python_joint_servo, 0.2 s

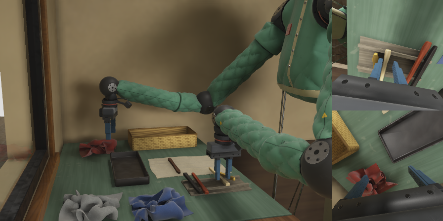R joints 37 20 -32 83 35 -105 28, 854 -197 112, 0 0 -100, 0 100 0, 110. L joints 29 44 -75 130 38 -93 3, 407 108 42, 0 0 -100, 97 25 0, 28. Torso joints 826. Base. Camera 600 1159 467, 1 -98 -18, -100 -1 1
right.servo_j([0.645, 0.351, -0.563, 1.448, 0.607, -1.837, 0.490])
right.gripper.move(0.110)
left.servo_j([0.507, 0.770, -1.314, 2.271, 0.669, -1.616, 0.060])
left.gripper.move(0.028)
torso.move(0.826)
base.move(0.000, 0.000, 0.000)

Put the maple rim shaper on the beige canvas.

left.servo_j([0.504, 0.764, -1.318, 2.272, 0.663, -1.620, 0.066])
